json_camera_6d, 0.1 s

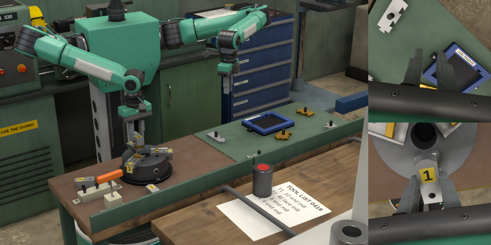R -170 48 1854, 3 91 42, -84 25 -49, 27. L 176 -133 2091, 2 91 42, 45 -38 81, 20. Camera 937, -3 -91 -42
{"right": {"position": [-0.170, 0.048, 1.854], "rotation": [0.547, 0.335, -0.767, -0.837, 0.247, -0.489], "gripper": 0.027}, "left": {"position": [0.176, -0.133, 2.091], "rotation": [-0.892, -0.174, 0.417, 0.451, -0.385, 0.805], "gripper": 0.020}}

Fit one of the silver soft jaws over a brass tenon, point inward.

{"right": {"position": [-0.170, 0.049, 1.855], "rotation": [0.550, 0.334, -0.766, -0.835, 0.248, -0.491], "gripper": 0.001}, "left": {"position": [0.176, -0.133, 2.092], "rotation": [-0.892, -0.174, 0.417, 0.451, -0.384, 0.805], "gripper": 0.020}}
